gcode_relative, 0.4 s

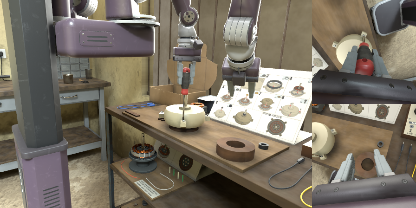R 388 -293 221, 58 28 -76, 45 -89 2, 46. L 353 -76 230, -1 0 -100, -87 50 1, 32. Base. Camera -242 -705 352, 57 78 -24, 81 -59 1

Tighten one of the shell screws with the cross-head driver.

T2 G91 G1 X1.2 Y-0.2 Z-1.0 A0.4 B-0.2 C48.5 S22.5
